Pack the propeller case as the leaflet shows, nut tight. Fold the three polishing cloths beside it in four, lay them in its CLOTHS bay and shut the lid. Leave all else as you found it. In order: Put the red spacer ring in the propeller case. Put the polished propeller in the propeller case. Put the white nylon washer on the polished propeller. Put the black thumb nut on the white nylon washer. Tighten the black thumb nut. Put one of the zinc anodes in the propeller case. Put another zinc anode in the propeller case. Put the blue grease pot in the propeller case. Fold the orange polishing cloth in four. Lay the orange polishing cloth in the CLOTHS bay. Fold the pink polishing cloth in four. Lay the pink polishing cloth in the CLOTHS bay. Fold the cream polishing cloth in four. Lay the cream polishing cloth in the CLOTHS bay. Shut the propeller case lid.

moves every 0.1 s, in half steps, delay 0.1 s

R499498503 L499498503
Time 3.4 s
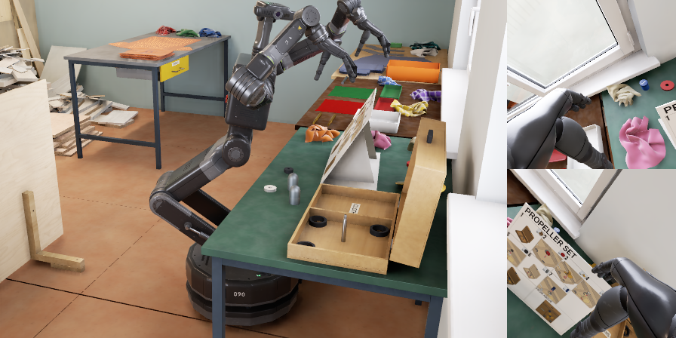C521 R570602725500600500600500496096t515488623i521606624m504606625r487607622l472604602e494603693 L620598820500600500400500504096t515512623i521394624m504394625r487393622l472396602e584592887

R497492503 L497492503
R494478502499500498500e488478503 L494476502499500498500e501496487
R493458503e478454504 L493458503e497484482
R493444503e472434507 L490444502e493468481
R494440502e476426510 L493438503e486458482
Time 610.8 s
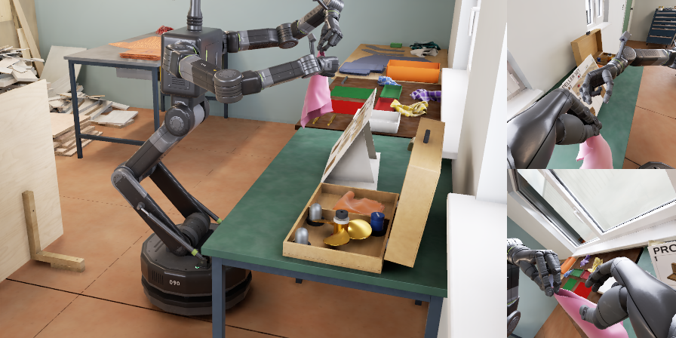C521 R571604806488517598599500512030t515524624i523569626m506569625r490540566l479539560e480611726 L569594830451584476458501591000t514458625i523453625m504451627r490457556l478458551e540594915

R508496510500484500500e532514532 L491496499501530497500
R506496510500484500500 L491496499501532497500
R506498510500484500500 L492498501501532497500
R506498510499484498500 L491498499501530497500
R508496510499486498500 L491498499501530497500
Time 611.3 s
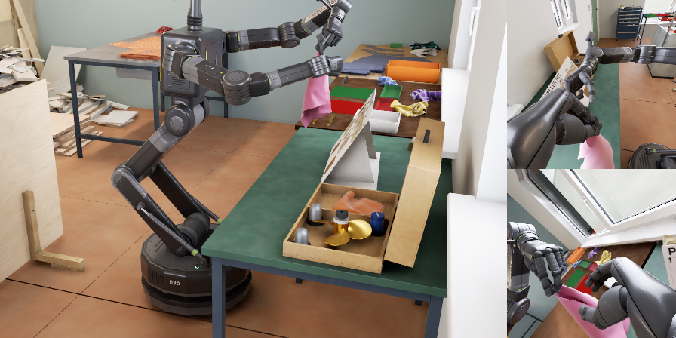C521 R573604808474517595596501526030t515524624i523569626m506569625r490540566l479539560e487614733 L568593831449585491484501599000t514458625i523453625m504451627r490457556l478458551e541592905

R506496510500486500500e529504536 L491498499501528497500
R506496509500486500500e528506538 L492498501501524497500
R503498507500490500500 L494496500501520497500
R502496506500492500500 L494496500501514497500
R500498504
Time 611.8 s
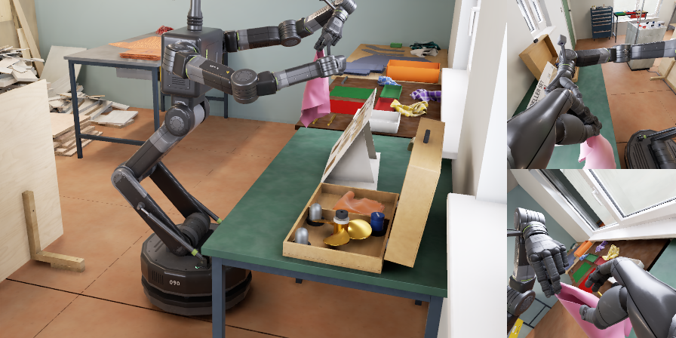C521 R574603810464517592593500537030t515524624i523569626m506569625r490540566l479539560e494614741 L567593831450586502505501600000t514458625i523453625m504451627r490457556l478458551e541589896

L496498501500502500500
hold
hold
hold
hold
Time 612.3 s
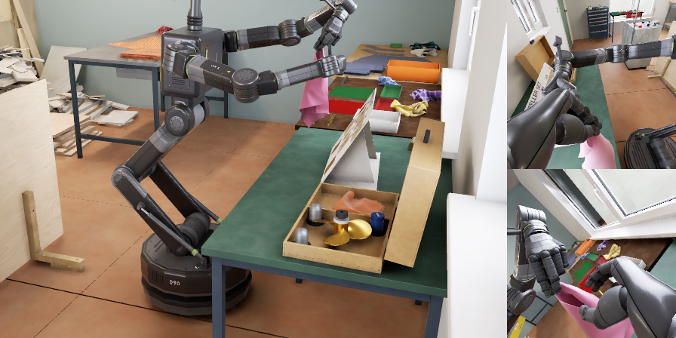C521 R574603810463517591593500538030t515524624i523569626m506569625r490540566l479539560e495614743 L567593831450586503507500600000t514458625i523453625m504451627r490457556l478458551e541588895

hold
L496500500
hold
hold
hold
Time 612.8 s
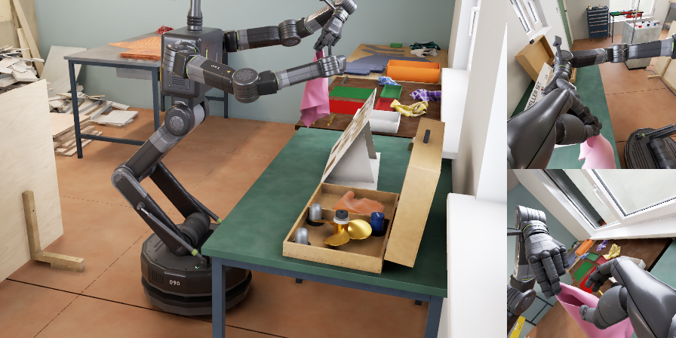C521 R574603810463517591593500538030t515524624i523569626m506569625r490540566l479539560e495614742 L566594831450586503507500600000t514458625i523453625m504451627r490457556l478458551e541588895

hold
hold
hold
hold
hold
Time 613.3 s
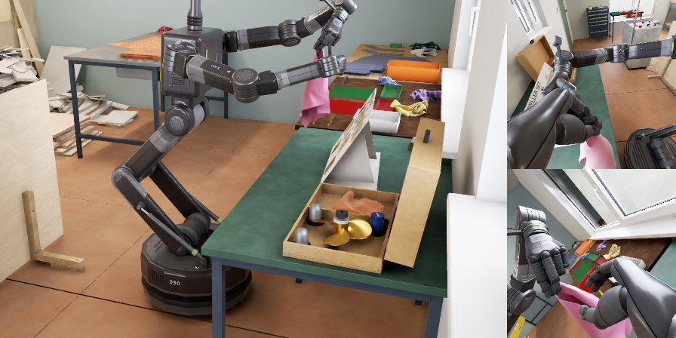C521 R574603810463517591593500538030t515524624i523569626m506569625r490540566l479539560e495614742 L567594831450586503507500600000t514458625i523453625m504451627r490457556l478458551e541588895

hold
hold
hold
hold
hold
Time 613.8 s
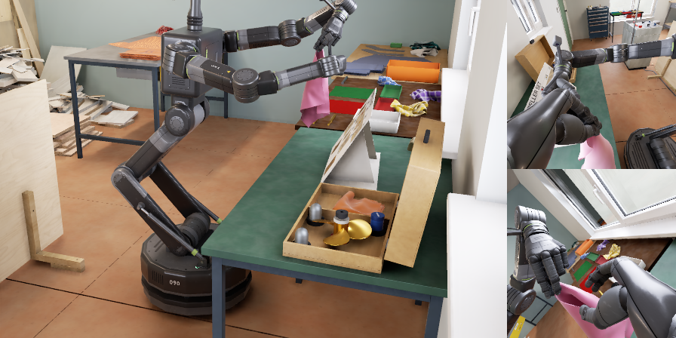C521 R574603810463517591593500538030t515524624i523569626m506569625r490540566l479539560e495614742 L567594831450586503507500600000t514458625i523453625m504451627r490457556l478458551e541588895

hold
hold
hold
hold
hold
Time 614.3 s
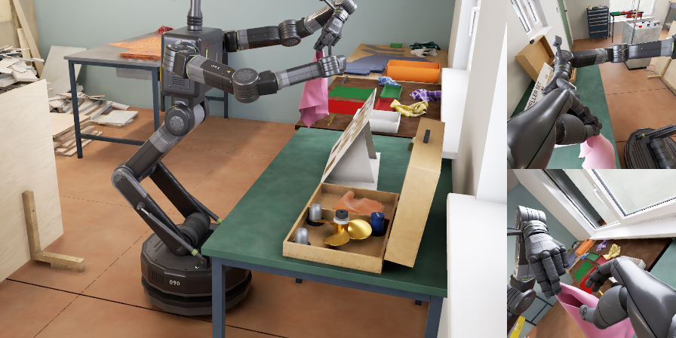C521 R574603810463517591593500538030t515524624i523569626m506569625r490540566l479539560e495614742 L567594831450586503507500600000t514458625i523453625m504451627r490457556l478458551e541588895

hold
hold
hold
hold
hold
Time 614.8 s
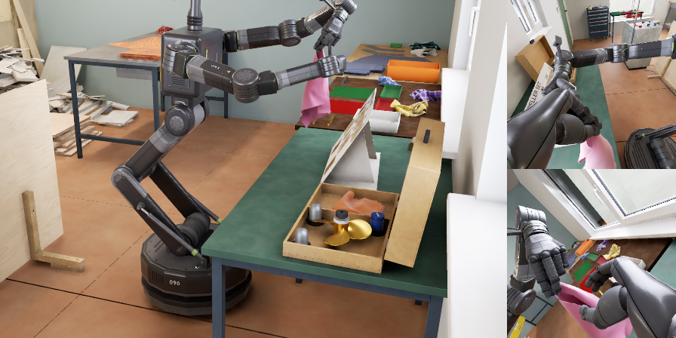C521 R574603810463517591593500538030t515524624i523569626m506569625r490540566l479539560e495614742 L567594831450586503507500600000t514458625i523453625m504451627r490457556l478458551e541588895

hold
hold
hold
hold
hold
hold
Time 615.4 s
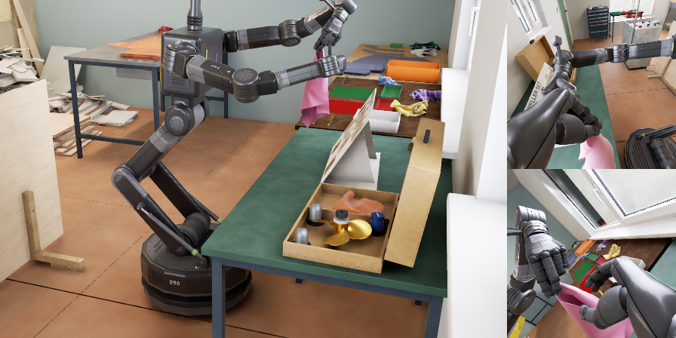C521 R574603810463517591593500538030t515524624i523569626m506569625r490540566l479539560e495614742 L567594831450586503507500600000t514458625i523453625m504451627r490457556l478458551e541588895

hold
hold
hold
R493498505500504500500t500505500i500495499m500496500
R489498511500508500500t501504499i500497499m500498499l500500499
R482500516500512500500t501510498i500494499m500496499r500500498l500500498
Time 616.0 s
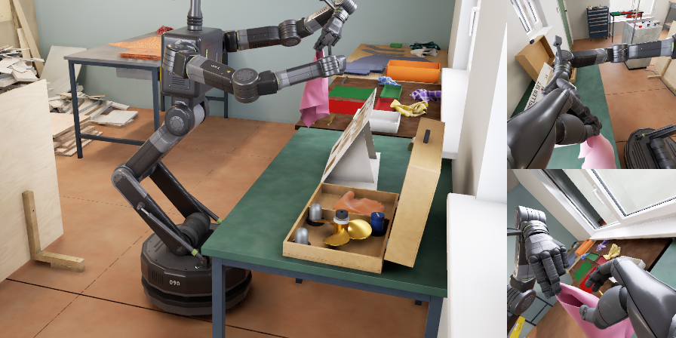C521 R574603810463517591593500537029t515525624i523568626m506569625r490540566l479539560e494614742 L567594831450586503507500600000t514458625i523453625m504451627r490457556l478458551e541588895

R479500519499514498500t500499500i500501500m500500501r500500499l501500500
R478500521499516498500t500505499i500498499m500497499l501500499
R478500521500516500500t500497501i500500501m500499500r500500501l500500501
R478500521500516500500t500502500i500499500m500498499
R477500522500514500500t501508498i500496499m500496499r500500498l500500498
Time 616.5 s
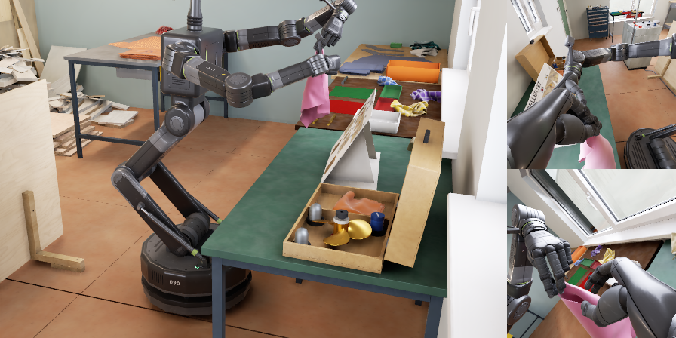C521 R571604815475518595597500526018t515531623i523564625m506565624r490540565l479539559e488617735 L566594831450586503507500600000t514458625i523453625m504451627r490457556l478458551e541588895

R479498523500512500500t500501500i500499499m500500501r500500501l501500500
R481500523500510500500t500506498i500496499m500497499r500500499l501500499
R484498524t499494502i500502501m500502501r500500501l500500502
R484498526l500500501
R488496529r500500501
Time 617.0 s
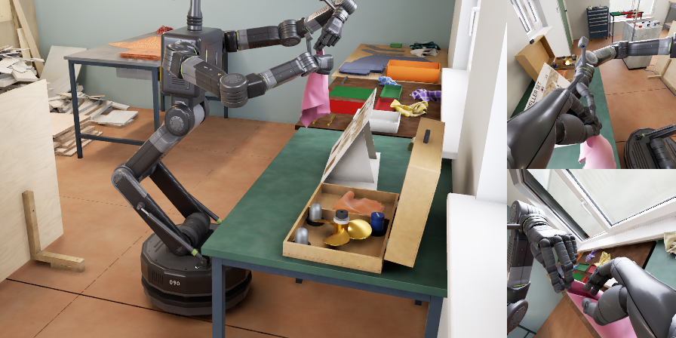C521 R566604821484518597599500516012t515535623i523561624m506562624r490540565l479539559e484616731 L566594831450586503507500600000t514458625i523453625m504451627r490457556l478458551e541588895

R488498529500500500500
R489498526
R489498521
R490498517
R492498512
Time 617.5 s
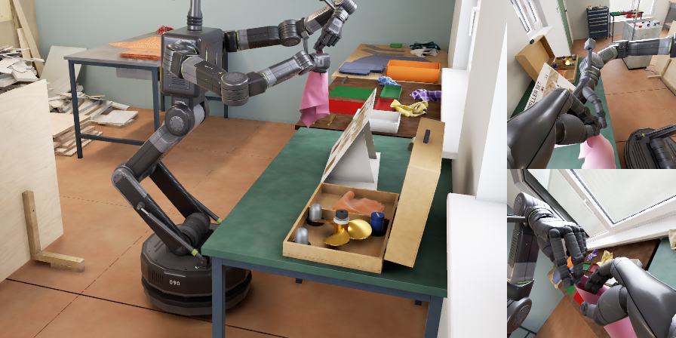C521 R564604827484517597599500516019t515530624i523564625m506564625r490540566l479539560e485614731 L567594831450586503507500600000t514458625i523453625m504451627r490457556l478458551e541588895

hold
R497498503
hold
hold
R499498503t500506500i500496500m500496500
R501498504e506494504
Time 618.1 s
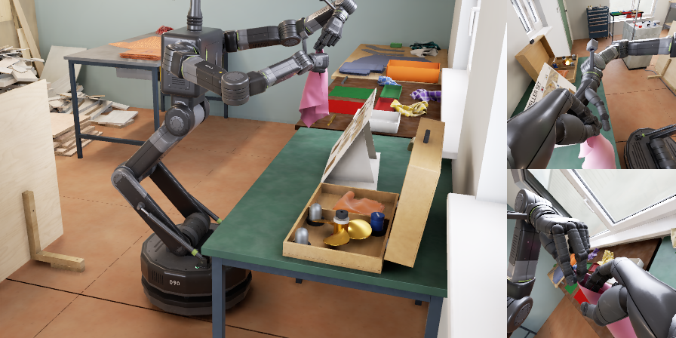C521 R563604829484517597599500516019t515530624i523564625m506564625r490540566l479539560e486614731 L567594831450586503507500600000t514458625i523453625m504451627r490457556l478458551e541588895

R504498505t500506500m500496500
R506498504t500505500i500496500m500496500
Rt500505500i500496500m500496500
Rt500505500i500496500m500496500
Rt500505500i500496500m500495500
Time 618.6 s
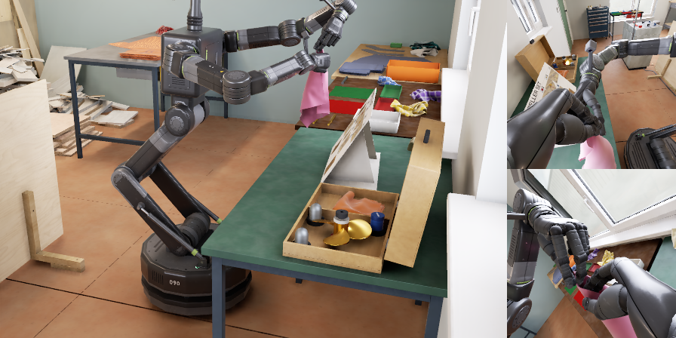C521 R565604829484518597599500516004t515538625i523557625m506558625r490540566l479539560e487613732 L567594831450586503507500600000t514458625i523453625m504451627r490457556l478458551e541588895

Rt500506500i500496500m500495500
Rt500506500i500495500m500495500
Ri500495500m500495500
Rt500506499i500493499m500494499
Rt500503499i500492498m500493499
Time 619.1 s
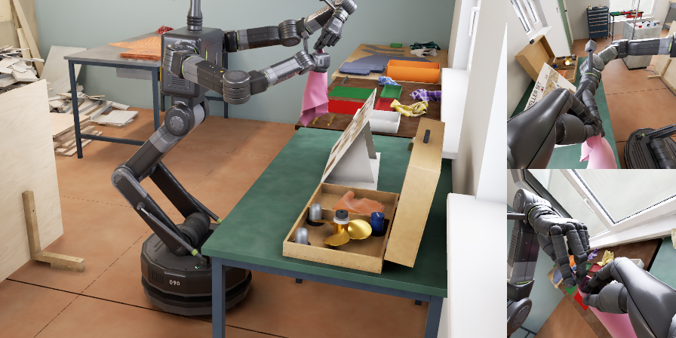C521 R565604829484517597599500516000t515541626i524554627m507553627r490540566l479539560e487613732 L566594831450586503507500600000t514458625i523453625m504451627r490457556l478458551e541589895

Rt501512497i499495498m499496498
Rt501518494i497493497m499493496r500500497l500500498
Rt501523492i496491496m499492494
Rr500500497l501500497
Rr500500497l501501497
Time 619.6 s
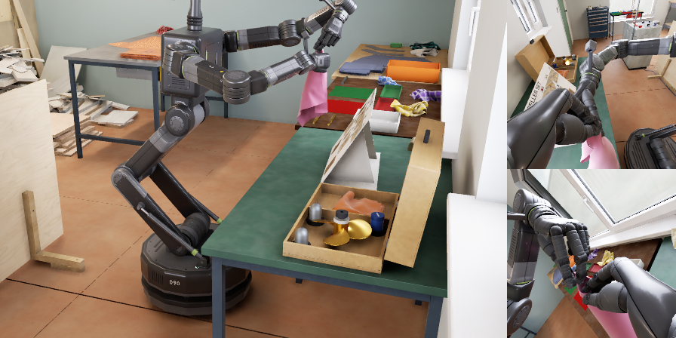C521 R565604829484517597599500516000t515543626i525553626m507552626r490540564l479539558e487613732 L566594831450586503507500600000t514458625i523453625m504451627r490457556l478458551e541589895

Rm498490495r500500497
Rr500500497l500500498
Rr500500497l500500498
Rl500500498
R496498500499502498500r500501497l500501498 L496496501500498500500
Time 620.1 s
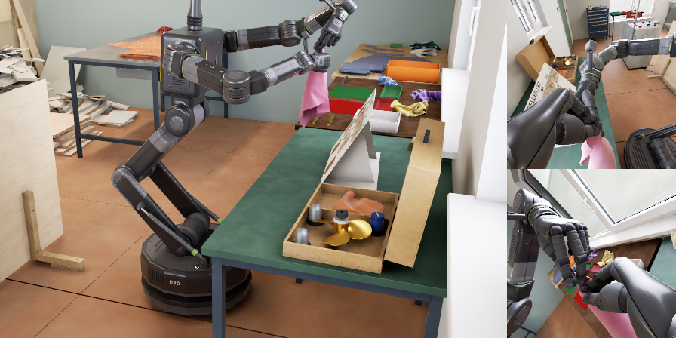C521 R565604829484517597599500516000t515543626i525553626m507553626r490540559l479540554e487613732 L566594831450586503507500600000t514458625i523453625m504451627r490457556l478458551e541589895

R495496498497504499500l500501498 L497496503499492503500
R497496497496506500500l500501498 L499498503498484505500
R496494495494508500500r499501499 L500498504498478507500
R494496496494510500500l500501499 L499498503497474508500
R493494494493510498500r499501499 L499498503497470510500e498516544
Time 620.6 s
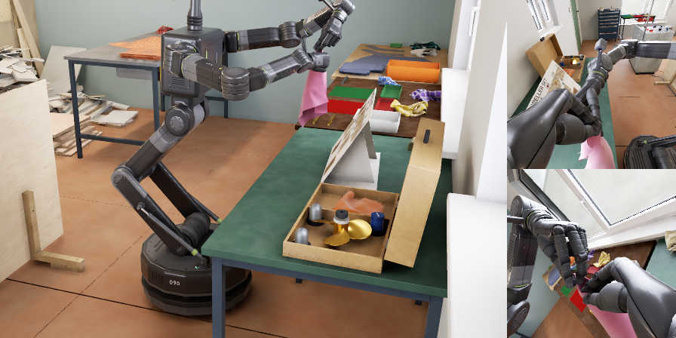C521 R564604828489520597599500511000t515543626i525553626m506553626r490541557l478541551e486610731 L567594831446584496495501600000t514457625i523453625m504451627r490457556l478458551e541591899

R493494494493510498500r500502499 L499500503497470510500
R495494493493510498500 L500498504497470510500
R493494494494510500500 L499498503495470510500
R494496491494510500500 L499500503495470510500
R493494494494510500500 L499500503495470510500
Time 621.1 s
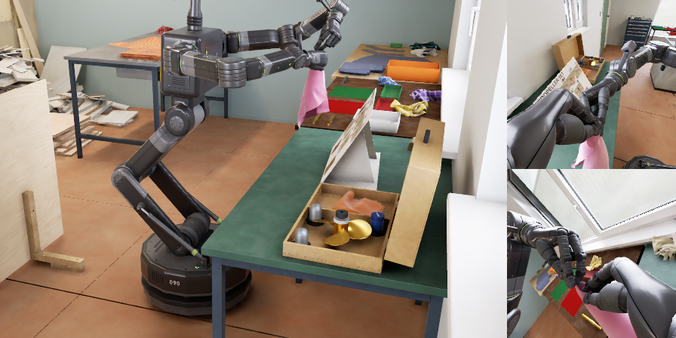C521 R564604827497525597600500503000t515543626i525553626m506553626r490543556l478542551e483600727 L567594831443580481472502596000t514457625i523453625m504451627r490457556l478458551e541595910

R493494494491512499500 L499500503497470510500
R493494494491512499500 L497498503497470510500
R493494494493510498500 L497498503497470510500
R494494496494508500500 L497500503497470510500e488506539
R492492497490508502500 L496500501497470508500
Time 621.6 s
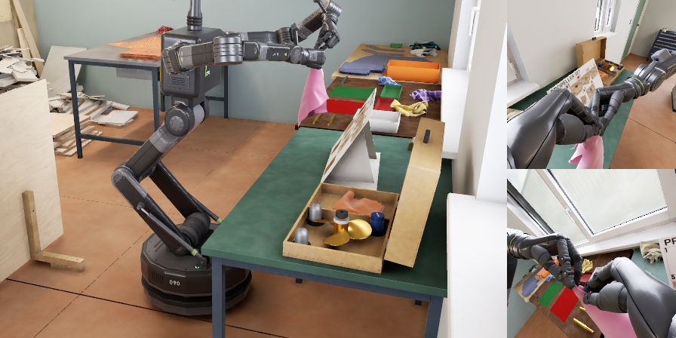C521 R563603825506532595600500493000t515543626i525553626m506553626r490543556l478542551e479582727 L567594831444573462445501584000t514457625i523453625m504452627r490457556l478458551e539599920

R494490491486510501500 L496498501496470506500
R496486489481512501500 L494498502495470504500
R496486489479510502500 L494498500495468504500
R496486489478510504500 L494500500497468503500
R495486487478508504500 L495500498496468501500
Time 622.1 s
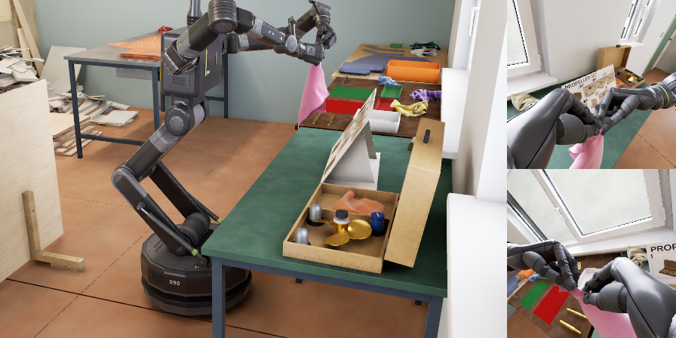C521 R563601823513544589599500485000t515543625i525553626m506553626r490543556l478542551e474554739 L566594830452569445425501566000t514457625i523453625m504452626r490457556l478458551e535601930

R495484487476508505500 L495498498496470501500
R495484487476510505500 L493498498496470501500
R496484489478510504500 L493498498496468501500e486488525
R496484491478508504500 L491498499496468501500
R496488491480508504500 L494498500497472503500
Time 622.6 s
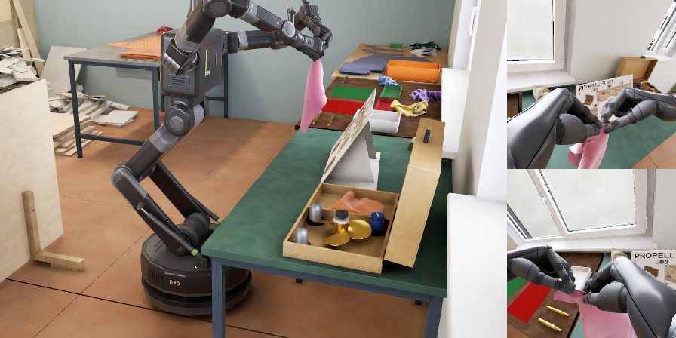C521 R562599820518561577597501477000t515543625i525553626m506553626r490543556l478542551e469542748 L566594829468566432410501544000t515457625i523453625m504452626r490457556l478458551e531599937

R496488489484508502500 L496498500499476503500
R496490491487506501500 L497498499498480501500
R497492493490504502500 L496498501500486500500
hold
hold
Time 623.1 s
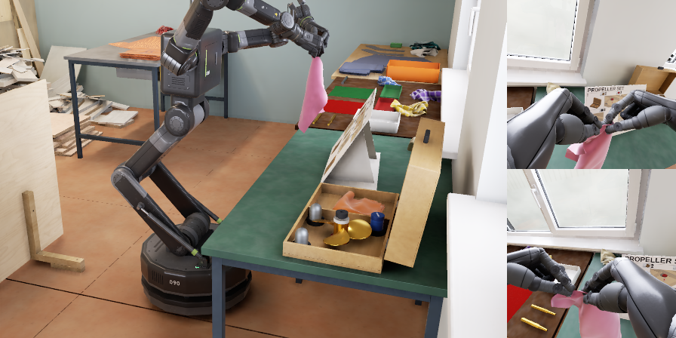C521 R562597818520571568596500472000t515543625i525553626m506553626r490543556l478542551e466536754 L565594829479564426404501528000t515457625i524452625m504452626r490457556l478458551e530598939

hold
hold
R496496495
hold
L497498499500500500500
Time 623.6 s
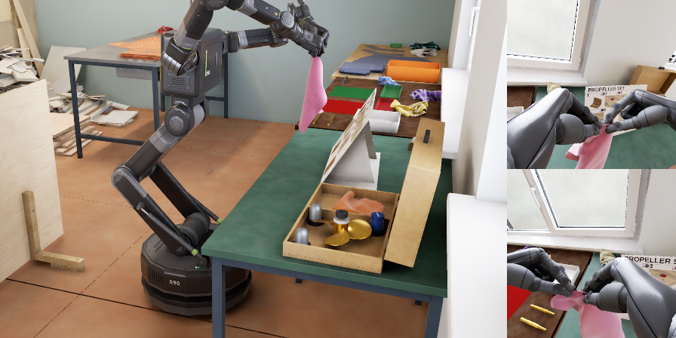C521 R562597818520571568596500472000t515543625i525553626m506553626r490543556l478542551e466536755 L565594828479564426404500528000t515457625i524452625m504452626r490457556l478458551e530597939

hold
hold
hold
L497498499500500500500
hold
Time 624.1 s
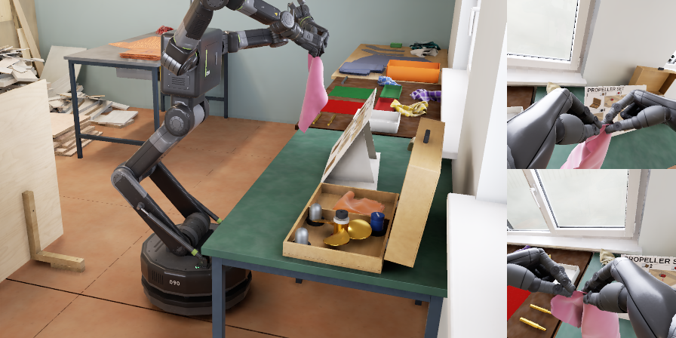C521 R562597818520571568596500472000t515543625i525553626m506553626r490543556l478542551e466536754 L565594828479563426404500527000t515457625i524452625m504452626r490457556l478458551e530598939

hold
hold
L497498499500500500500
hold
hold
